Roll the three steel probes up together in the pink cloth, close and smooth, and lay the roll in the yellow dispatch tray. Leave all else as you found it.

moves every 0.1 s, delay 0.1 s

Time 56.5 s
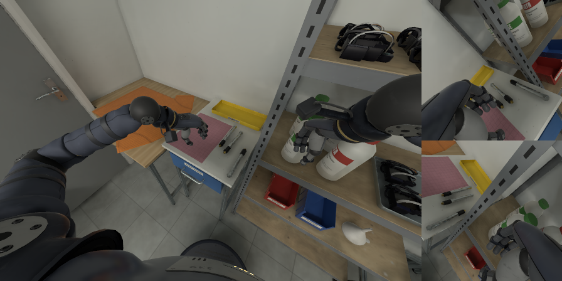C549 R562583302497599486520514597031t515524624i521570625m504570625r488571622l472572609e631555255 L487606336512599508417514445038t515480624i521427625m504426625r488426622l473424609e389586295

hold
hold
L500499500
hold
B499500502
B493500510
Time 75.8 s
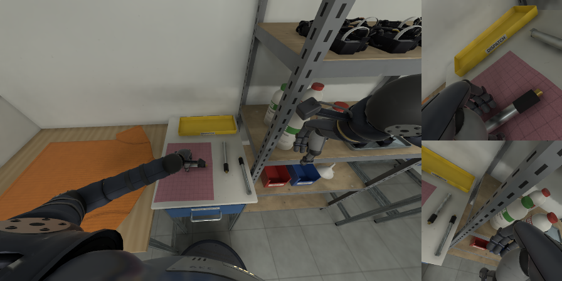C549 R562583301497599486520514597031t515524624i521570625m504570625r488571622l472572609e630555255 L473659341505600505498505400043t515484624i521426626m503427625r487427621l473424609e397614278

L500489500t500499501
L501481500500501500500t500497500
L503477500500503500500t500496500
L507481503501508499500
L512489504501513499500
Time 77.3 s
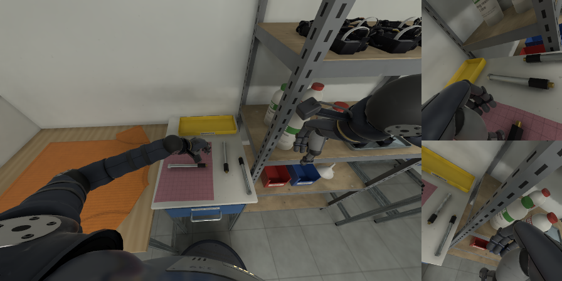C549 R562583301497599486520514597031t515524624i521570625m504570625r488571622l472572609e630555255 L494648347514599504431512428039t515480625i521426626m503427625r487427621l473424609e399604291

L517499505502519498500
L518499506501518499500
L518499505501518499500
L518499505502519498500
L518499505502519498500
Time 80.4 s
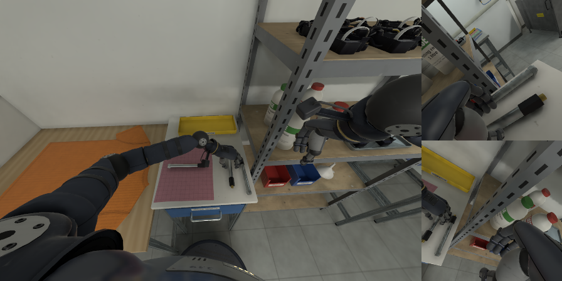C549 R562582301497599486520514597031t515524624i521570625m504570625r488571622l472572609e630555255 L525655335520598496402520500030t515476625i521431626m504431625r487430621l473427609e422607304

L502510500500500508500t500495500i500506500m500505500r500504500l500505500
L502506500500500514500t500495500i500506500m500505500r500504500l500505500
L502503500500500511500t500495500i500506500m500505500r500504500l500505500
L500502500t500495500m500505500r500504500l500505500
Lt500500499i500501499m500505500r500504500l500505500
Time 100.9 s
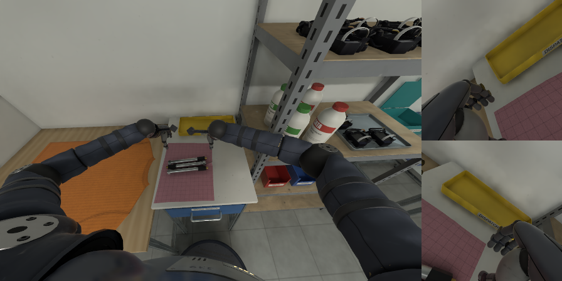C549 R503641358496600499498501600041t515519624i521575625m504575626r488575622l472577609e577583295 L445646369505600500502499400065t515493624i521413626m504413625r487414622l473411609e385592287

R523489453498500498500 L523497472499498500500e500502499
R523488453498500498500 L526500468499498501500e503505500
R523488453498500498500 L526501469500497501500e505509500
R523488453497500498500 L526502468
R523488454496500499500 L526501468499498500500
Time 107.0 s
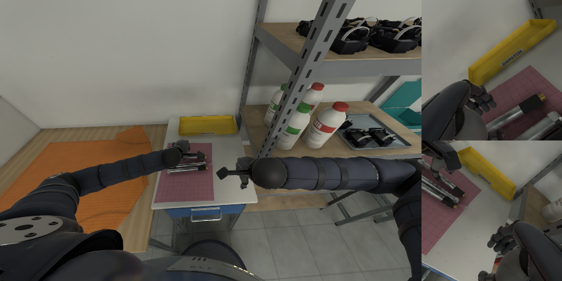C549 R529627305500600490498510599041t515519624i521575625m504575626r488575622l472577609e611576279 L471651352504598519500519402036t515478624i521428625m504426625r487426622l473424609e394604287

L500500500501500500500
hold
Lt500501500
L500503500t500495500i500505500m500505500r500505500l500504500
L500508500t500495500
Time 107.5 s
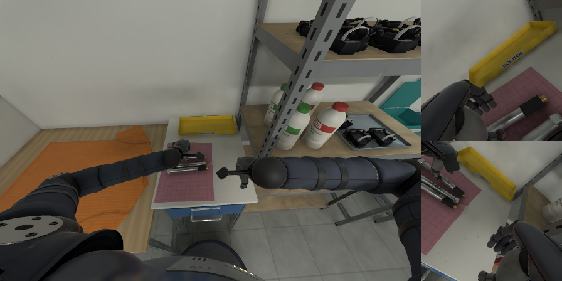C549 R529627305500600490498510599041t515519624i521575625m504575626r488575622l472577609e611576279 L471652352504598520500520402038t515479624i521427625m504427625r487426622l473424609e394604286

L501512500500501500500i500506500m500505500r500505500l500504500
L501514500t500496500i500506500m500505500r500505500l500505500
L501512499i500506500m500505500r500505500l500505500
L500508499499500500500t500496500i500506500m500505500r500506500l500505500
L500504499t500496500i500506500m500505500r500505500l500505500
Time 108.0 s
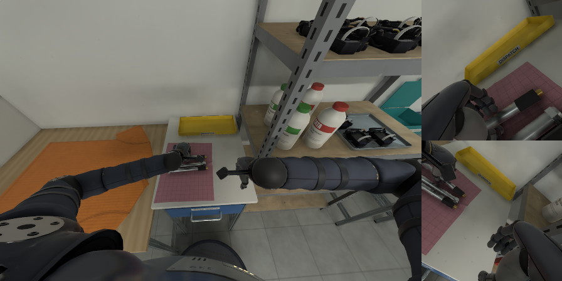C549 R529627305500600490498510599041t515519624i521575625m504575626r488575622l472577609e610576278 L471658352504598520499520402021t515472624i521437626m504436625r487435622l472432609e395606285

Lt500496500i500500499m500505500r500506500l500506500
Lt500501500m500505500r500506500l500506500
Lt500497499i500503499m500501499r500502499l500507500
Lt501490498i500507499m500501499r501503499
Lt501484495i500510498m500502498r501503499
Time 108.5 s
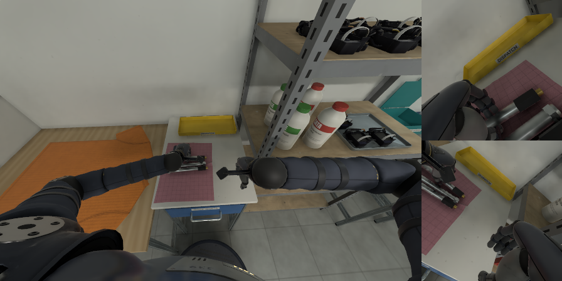C549 R529627305500600490498510599041t515519624i521575625m504575626r488575622l472577609e610576279 L471658352504598519499519402016t515471624i521440625m504440625r487441622l472442610e395606285

Lt501482494i499510497m500504498
Li499510497
Lt501483495m500504499
hold
L500497500i500511497l500501500
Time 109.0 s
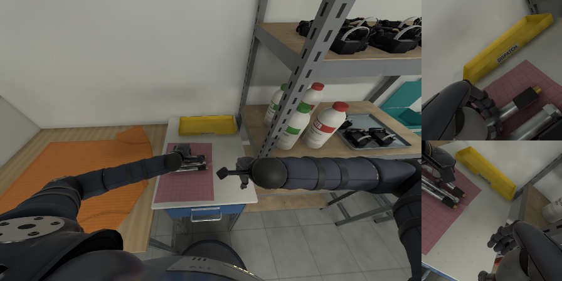C549 R529627305500600490498510599041t515519624i521575625m504575626r488575622l472577609e610576279 L471658352504598519499519402014t515469624i521440626m504440625r488441622l472443609e395606285

L500492498
L500484497
L500476495499500500500
L501475494496500500500
L501481494492499500500e499489510
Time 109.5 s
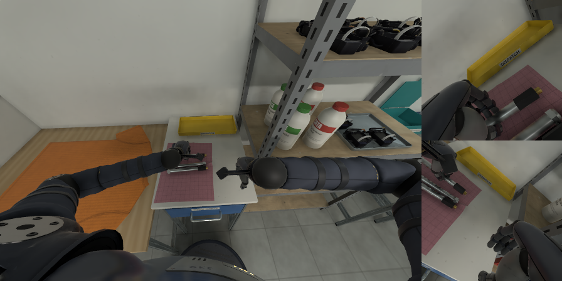C549 R529627305500600490498510599041t515519624i521575625m504575626r488575622l472577609e611576279 L471650350504598517499517401014t516469624i522440626m504440625r488442622l472444609e393603286

L501488494488498499500
L502493493485498499500
L503497493483497500500
L502499493482497500500
L502503494484498500500
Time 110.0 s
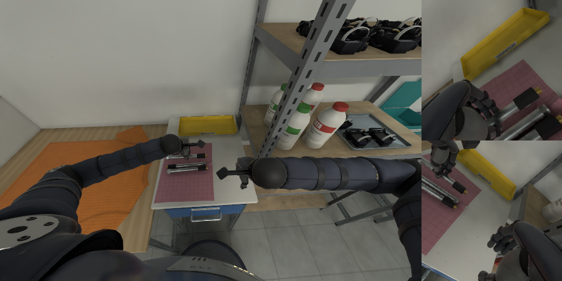C549 R529627305500600490498510599041t515519624i521575625m504575626r488575622l472577609e610576278 L472646345505599489504489401014t516469624i522440626m504440625r488442622l472444609e396601292

L502509495487499500500
L501509497492499500500
hold
L500501500
hold
L500500499
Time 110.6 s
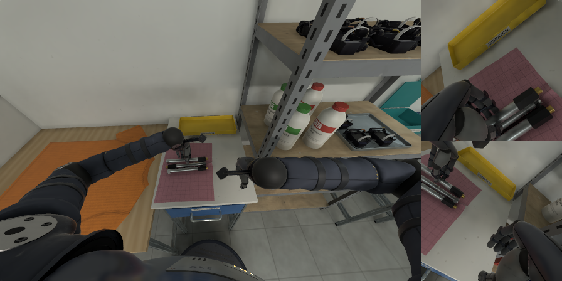C549 R529627305500600490498510599041t515519624i521575625m504575626r488575622l472577609e610576279 L473649343505597476505476403014t516469624i522440626m504440625r488441622l472444609e399602294

L500501497
L500503492500499500500
L501505489
L501506489500499500500
L501506492
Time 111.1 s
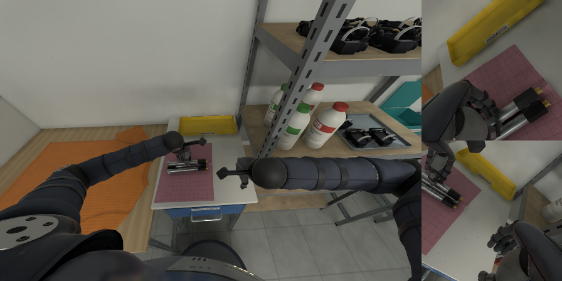C549 R529627305500600490498510599041t515519624i521575625m504575626r488575622l472577609e611576279 L473652339506597476507476403014t516469624i522440626m504440625r488441622l472444609e398603292

L500506496
L500505499
hold
hold
hold
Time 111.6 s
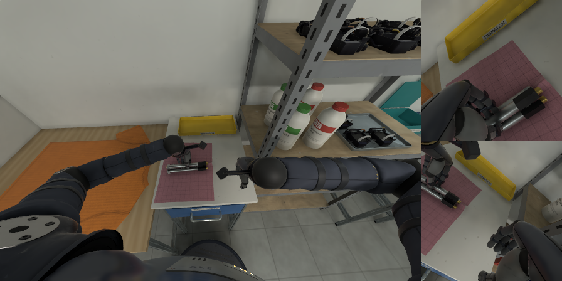C549 R529627305500600490498510599041t515519624i521575625m504575626r488575622l472577609e610576279 L473653338506597476507476403014t516469624i522441626m504440625r488441622l472444609e398603291

R485511511504500500500 Lt501491498i499505498m500502499r500502499
R470521524507500500500 Lt500501500i500501500m500501500r500501500
R467521534506500501500 Lt500501500i500499500m500498500r500498500l500498500
R472516540505500501500 L499499501t500502500i500497500m500497500r500496500l500497500
R477513544503500501500 L500495500t500503500i500495500m500495500r500495500l500495500
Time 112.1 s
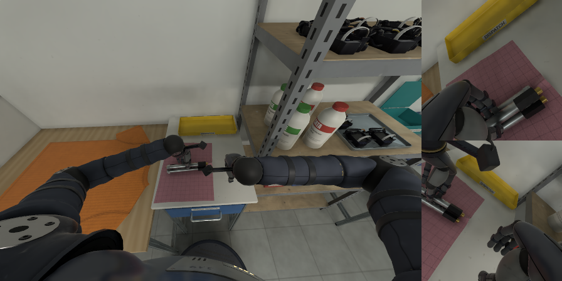C549 R517635319500600498498502600041t515519624i521575625m504575626r488575622l472577609e599581286 L473653338506597476507476403018t516472625i522439626m504439625r488440622l472442609e398603291

R479511546 L500488499t500507500i500489500m500492500r500491500l499489500
R479510548501500502500 L499480500t500510500i500487500m500488500r500491500l500483500
R479509549e472505511 L496476504501500500500t500506500i500490499r500490500
R480509549500500502500 L486483513503500500500i500496499r500493500l501491500
R480509549500500502500 L476492521505501500500
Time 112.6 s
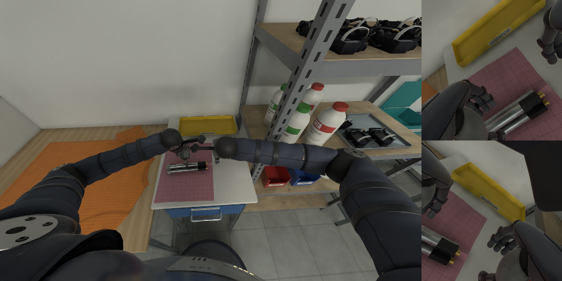C549 R505641345497600499498501600041t515519624i521575625m504575626r488575622l472577609e583583293 L470644341506598479507478403041t515481625i522425625m504426625r488426622l472424610e395600292

R481510547501500502500 L470498526506502500500e480484492
R483512544501500502500 L468501529507502500500e481484491
R487518536 L467501529508501500500
R492522529 L468502529508501500500
R497526521 L469503528507502500500
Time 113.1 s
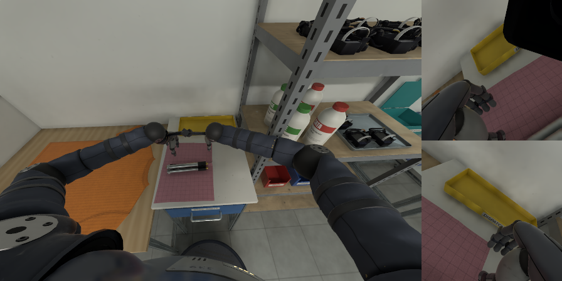C549 R498650367495600499498501600041t515519624i521575625m504575626r488575622l472577609e566586296 L453645357505599491504491400041t515481625i522425625m504425625r488425622l472423610e386593288

R499527515 L472506526507502500500
R500522508 L478512524506501500500
R500514503 L486519520
R501507501 L493525516502500500500
L498527512
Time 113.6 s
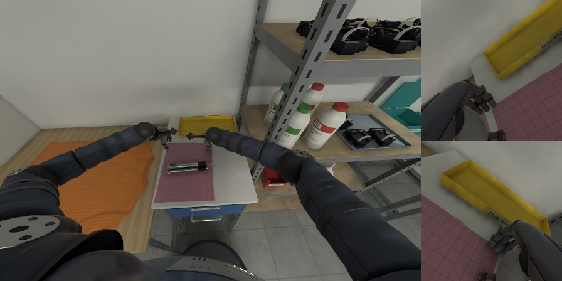C549 R498659371495600499498500600041t515519624i521575625m504575625r488575622l472577609e559589295 L443653370505600499502499400041t515481625i522425625m504425625r488425622l472423610e386594286

L500522507
L501515502
L500508500
hold
hold
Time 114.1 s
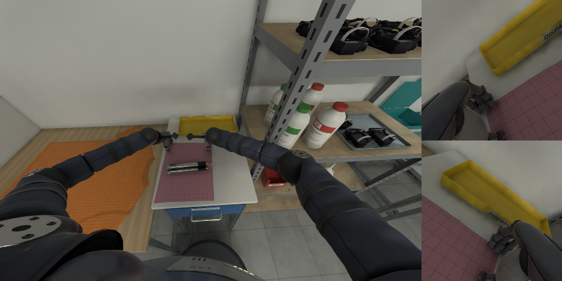C549 R497659371495600500498500600041t515519624i521575625m504575625r488575622l472577609e559590296 L442659372505600500502500400041t516481625i522425625m504426625r488425622l472423610e388597287

Lt499500500
Rt500505500i500496500m500496500r500496500l500496500 Lt499494500i499503501m500503501r500505500l500502499
R500501498t500512500i500488500m500488500r500488500l500488500 L500502498t500486500i499511501m500511501r500513500l500510499
R500501496t500512500i500488500m500488500r500488500l500488500 L500502496i500512500m500511501r500513500l500511500
R500501496t500511500i500488500m500488500r500487500l500488500 L500502494t500488499i500514499m500512500r500511499l500512500
R500501496t501505498i500496499m500499499r500494500l500495500 L500502494t500496500i500507500m500505500l500505500
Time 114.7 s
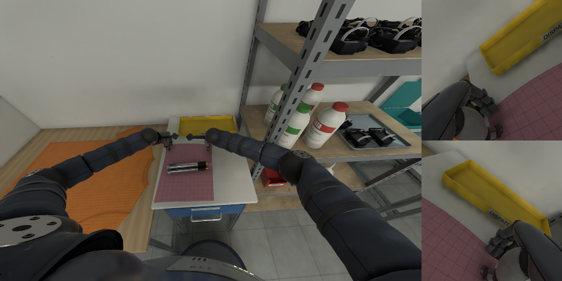C549 R497659370495600500498500600016t515531625i521562626m504562625r487562622l472564609e560590295 L443659371505600500502500400015t515468625i521438626m504438625r487439622l472435609e387597286

R501501496t502519493i499490496m500495498r500494500l501495500 L500502495t500496500i500505500m500504500r500503500l500505500
R501501496t503529487i499484494m500492497r500496500l501496500 L500502495t500494498i500504499m500501500r500505500l500507500
R500500496t503528487i499484494m500491497 L500502495t502482493i499511496m500505498r500506500l500508500
R500500496t503517491i500488495l500498500 L500502495t503476490i499513495m500507498
R500500496t503516492i500486495m500496499r500498500l500498500 L500501495t502485494i500508497m500505499
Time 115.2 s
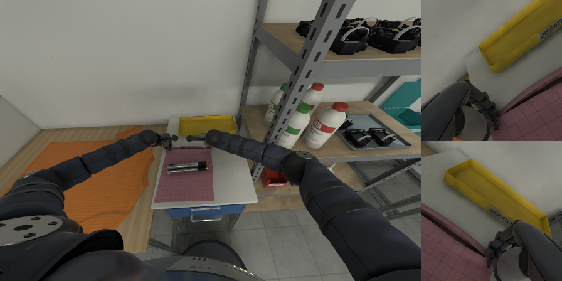C549 R498660368495600500498500600000t515549618i521555624m504555623r487556622l473558609e562590295 L443660368505600500502500400000t516457622i520445625m504446623r487447621l472445609e387596285

R500501495t503514493i499487495l500498500 L500501495t501489496i500508497m500501500r500501500l500501500
R500501496t503510496i498488496r500498500l500498500 L500501495t501493498i500507498r500502500l500502500
R501500496t502506498i499490496m500498500r500498500l500497500 L500501495t500497499i499505499m500500501
Rt502502500i500492497m500499500r500498500 Lt500499500i499504499m500499501
Rt501499501i500493498m500500501r500498500 L500501498t500501500r500501500l501501500
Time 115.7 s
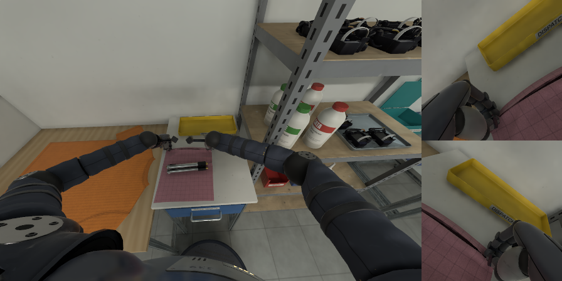C549 R498660366495600500498500600000t515549619i521555625m504553623r487553622l472554609e564590295 L443659366505600500502500400000t515457622i521445625m504446624r487449621l472447609e386596284

Rt501496502i499495499m500501501l500499500 Lt500501501i500502500r500501500
Rt501495502i499497499 Lt500502501l500501500
Rt500495503m500502501
R500500500 L500500499t500498500i500502499m500501501r500501500l500501500
R500498499i500498500 L500498499i500502499m500501500
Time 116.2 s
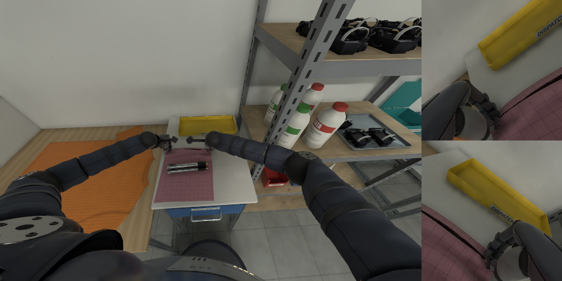C549 R498659366495600499498500600000t514543623i521554624m504554624r487551622l472553609e564590295 L443659366505600500502500400000t515459623i521447625m504446625r487450621l472448609e385596284

R500495499t501500500m500500501r500499500l500499500 L500494497i500503499l500501500
R500491498i500498500 L501488496t500497499m500501500r500501500l500501500
R500487495t501501500r500498499l500498500 L501482493e493488500
R501484492i500498499 L501478490t501497499r500501500l500501500
R502482491t501502499i500498499m500499499r500499500 L502476489m500501500
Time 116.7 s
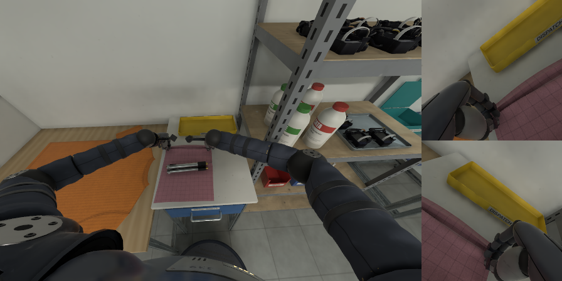C549 R498654363495600500498500600000t515542623i521553625m504554625r487549621l472551609e567588295 L443652363505600500502500400000t515458623i521447625m504447625r487452622l472450609e383591283

R502482489t501502499i500498499r500499500e511496500 L502477488
R501487492m500499500r500502500l500502500 L501484492i500503499r500497500l500498500
R501495497r500502500 Ll500497500
Rt500497502i500501501m500500501 Lt501499500r500498500
Rt500500502i500497501m500497501 Li499502500
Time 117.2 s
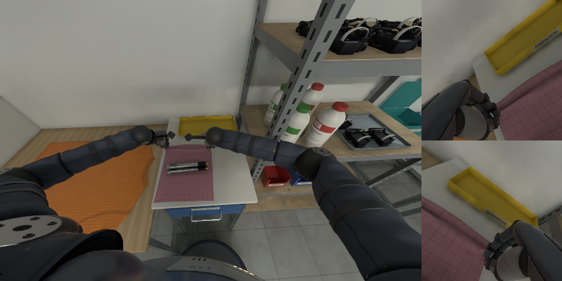C549 R498649360495600499498500600000t515542623i521554625m504553625r487551622l472553609e570586295 L443646360505600500502500400000t515458624i521448625m504448625r487449621l472447609e380588282

Rt500496501i500501500m500504500r500507500l500505500
R500502502t500487500i500514501m500511500r500517501l500513500 L500503502t500501500i500499500m500497500r500497500l500497500
R499504505t500482499i500517500m500517500r500520501l500515500 L500506504t500509500i500491500m500490500r500489501l499491501
R499506507t500486500i500515500m500513500r500513500l500510500 L500509506t500515501i500485501m500485501r500485501l500485500
R499507508m500508500l500509500 L499510507t500515501i500486500m500487501r500490499l501486500
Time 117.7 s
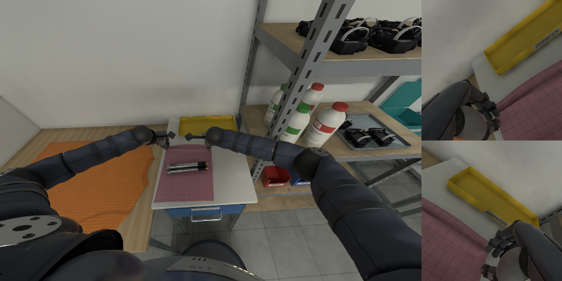C549 R498650362495600499498501600028t515525624i521568626m504568625r487571622l472568609e569587295 L443648361505600500502499400013t515466624i521439626m504438625r487439622l472438610e381590283

R499507508 L499509507t500509500r500491499
R499506507 L499508507l500496500
R499506507 L500508507
R500506507 L500508506i500499500
R500507506 L499509506
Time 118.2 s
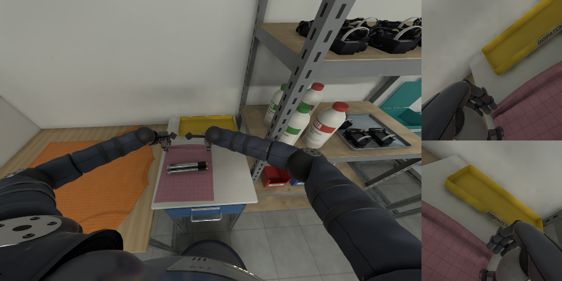C549 R498654367495600499498501600033t515523625i521571626m504571625r487572622l472573610e565588296 L443653365505600500502499400029t515475624i521431625m504431626r487430621l472429610e384593284

R499507505 L499509505
R499508503 L500510503
R500508501 L501510501
R500508500 L500510500
R501508500 L500509500
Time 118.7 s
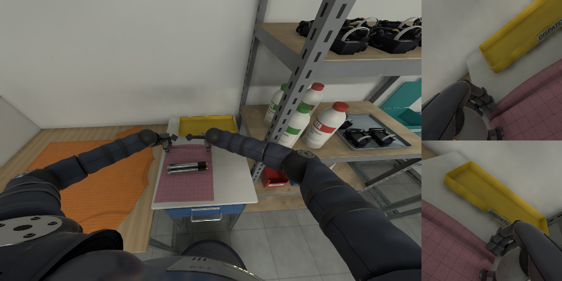C549 R497658368495600499498501600033t515523625i521571626m504571625r487572622l472573610e562590295 L443658367505600500502499400029t515475624i521431625m504431626r487430621l472429610e386595284

R500505499 L500506500
R500502499
Lm500499500
Ri500499499
Rt500504499i500496499m500498500r500497500l500498500 Lt500498500i500503500m500502500r500502500l500503500
R500501499t500507500i500494500m500490500r500494500l500490500 L500501498t500495500i500505500m500504500r500504500l500505500
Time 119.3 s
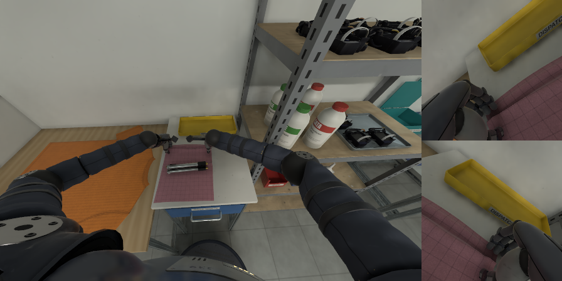C549 R497660368495600500498500600032t515523624i521570625m504570625r487571622l472573610e562590295 L443659367505600500502500400028t515475624i521431625m504432625r487431621l472430610e386596284

R500501497t500505500i500491500l500493500 L500501497i500505500r500504500l500506500
R500501496t500504500i500496500m500496500r500494500l501494500 L500501496t500496500i500506500m500504501r500504500l500505500
R501501496t500504500i500496500m500498500r500495500 L500501496t500496500m500504501r500504500
R501501496t500504500 L500501497r500504500
R500501496t500501500i500499500m500500501r500494500l500495500 L500502497t500497499i500503499m500500499r500507500l501505500
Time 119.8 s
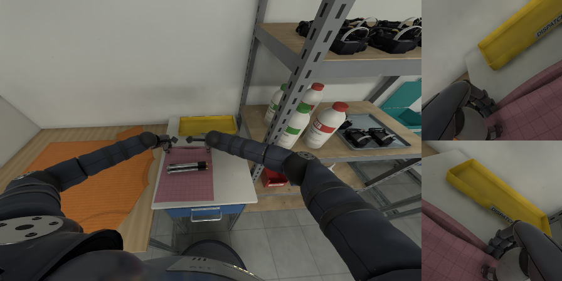C549 R498660366495600500498500600015t515531624i521562625m504561625r487562622l473564610e563590295 L443659365505600500502500400014t515468624i521439626m504439625r487437621l472437610e385595284

R500501497t501506498i500496499m500498500r500494500l500494500 L500502497t501492498i500505499m500501500r500507500l500506500
Rt501510497i500494498m500496499r500495500 Lt501490497i500507498m500502500
Rt501510497 Lm500502500
Rr500498500l500499500 L500501500r500501500
Rt500501500l500499500 Lt500499500i500501500r500501500l501501500
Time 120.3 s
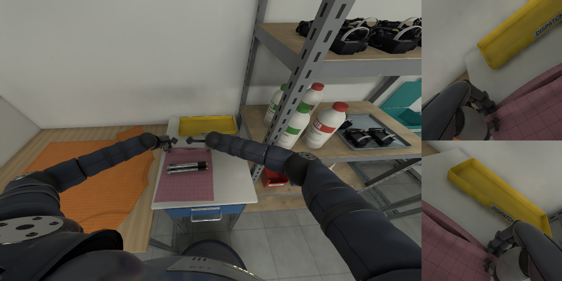C549 R498660365495600499498500600001t516541622i521556624m504557624r487555622l472558610e564591294 L443660365505600500502500400001t516460622i521445624m504442624r487444621l472443610e385595283

Lt500500501i499500500
Rt500499501i500499501l500499500 L500500500t500501501r500501500
Rm500500501r500499500 Lm500500501r500501500l500501500
R500499500l500498500 L500499500i500501500r500502500
R500498500t500501500i500499500m500499501r500498500 L500498499t500499500l500501500
R500495499m500498500l500498500 L500494498m500501500
R500492497i500498500r500498500 L500489496l500501500
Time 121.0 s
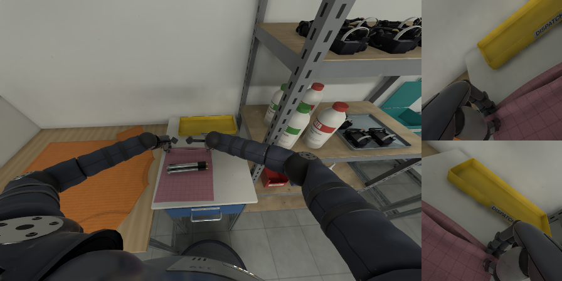C549 R498659365495600499498501600001t516540623i521555625m504556625r487553622l472555610e564590295 L443659364505600500502499400002t516461623i520445624m504442625r487447621l473444610e384595283

R501489495t500502500l500498500 L501485493i500501500r500501500l500501500
R501487492m500499500r500498500 L501483490t500499500
R501485489i499498499 L501481488i500502500
R502484487t500502499m500498500l500499499 L501480487m500501500l500501500
R502488489t500503499 L502485489t500498499
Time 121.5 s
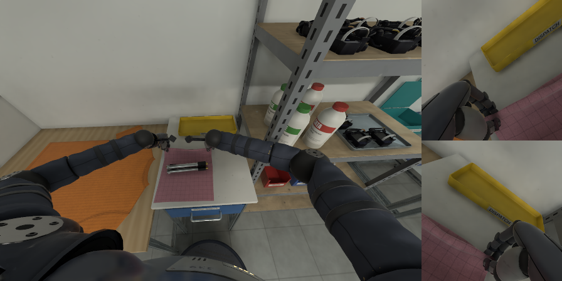C549 R498652361495600500498500600000t516540623i521555625m504555625r487551622l472553610e570587295 L443650360505600500502500400001t516461623i520446625m504443624r487448621l473445610e380590281

R501495494l500499500 Lm500501500r500501500
R500499499 L500499499l500501500
hold
Rr500499500
hold
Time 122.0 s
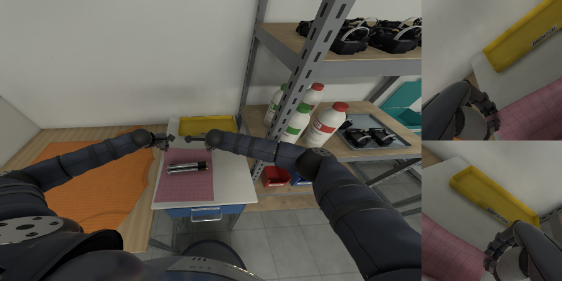C549 R498650359495600499498501600000t515540623i520555625m504554625r487550622l472552609e571587295 L443648357505600500502500400000t516460623i520446625m504444624r487449621l472447610e380589280

hold
hold
hold
hold
hold
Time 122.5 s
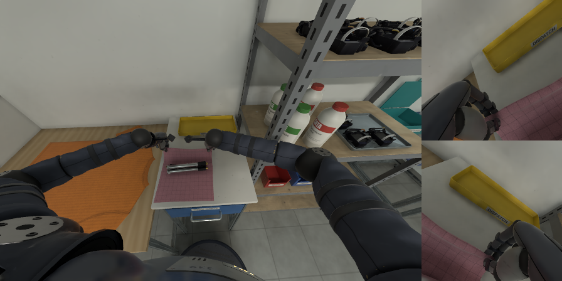C549 R498650359495600499498501600000t515540623i520555625m504554625r487550622l472552609e571587295 L443648357505600500502500400000t516460623i520446625m504444624r487449621l472447610e380589280

R501495493 L501492490
R501490487 L502485481
R502488485 L502484476
R501490484 L502486475
R502492483500500500500e510502497 L502490475
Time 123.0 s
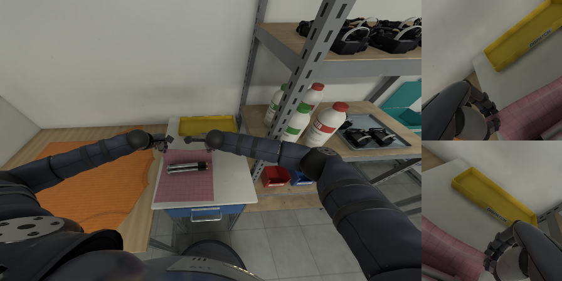C549 R498646354495600500498500600000t515540623i520555625m504554625r487550622l472552609e575585295 L444642350505600500502500400000t516460623i520446625m504444624r487449621l472447610e376584277

R502494483 L502495474500500500500
R501497482 L503499473
R502499482 L503502473
R502501482500500500500 L502506475
R501503483 L502509478
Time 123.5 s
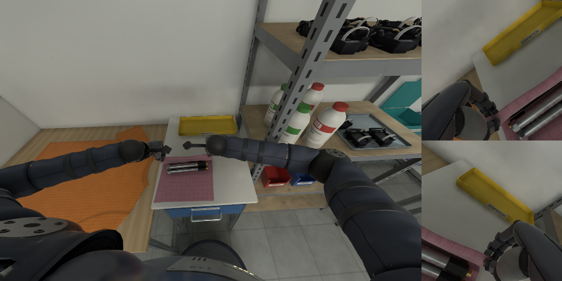C549 R499644344495600500498500600000t515540623i520555625m504554625r487550622l472552609e579586293 L445641335505600500502500400000t516460623i520446625m504444624r487449621l472447610e372579272

R501506484 L502512482
R501508486 L501514486
R501508491 L501514492
R501508495 L501513496e501502501
R500506498 L500508498e501501501
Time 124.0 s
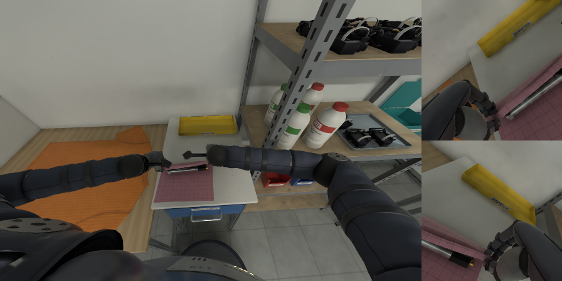C549 R500648337495600500498500600000t515540623i520555625m504554625r487550622l472552609e581589292 L446647328505600500502500400000t516460623i520446625m504444624r487449621l472447610e372580270

R500502500
hold
hold
hold
R501499499t500502500 L500499499
R501499496t500498500i500502500m500504500r500505500l499505500 L500499497t500502500i500498500m500497500r500495501l499495500
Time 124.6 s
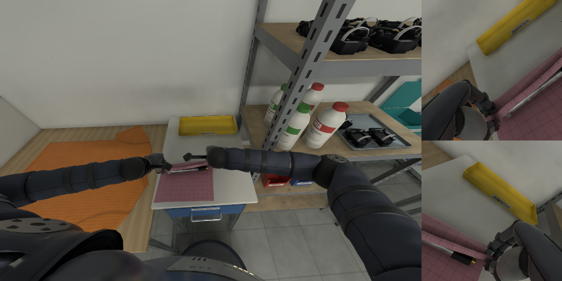C549 R500649337495600500498500600000t515540623i520555625m504554625r487550622l472552609e581589291 L446649327505600500502500400000t516460623i520446625m504444624r487449621l472447610e372580270

R501499491t500489501i501509501m500511501r500510500l499512501 L501499493t499510501i501490501m500491501r500488501l499489500
R501500485t500484501i501514501m500512500r500522501l500518500 L501499488t499515502i501485501m500487501r500485500l499484500
R502500480500501500500t500486501i500512500m500512500r500516500l501515500 L501500483t500513501i500487500r501490499l500489500
R502501476500502500500r500508499l501509499 L502501480i500493500m500494500r500491500l501492500
R500505471500504500500r500502499 L501503477m500498500l501495499
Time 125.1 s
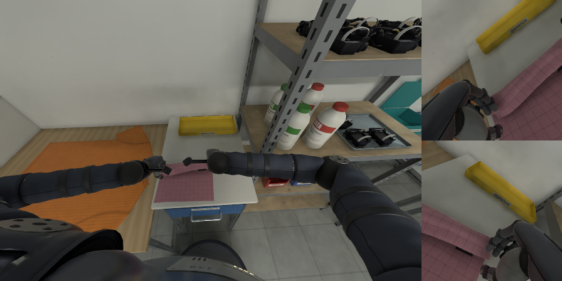C549 R500648330495600500499500600028t515525624i521569625m504568625r487569622l472570610e583590290 L446648321505600500502500400029t515475624i521431625m504431625r488434621l472431610e370579268

R499508467499505500500 L499506475
R497510464499505500500l500501500e495518492 L496512473r500499500
R496514462499504500500 L494517473499500500500
R496516465500503500500 L495518474
R498516471 L498516479
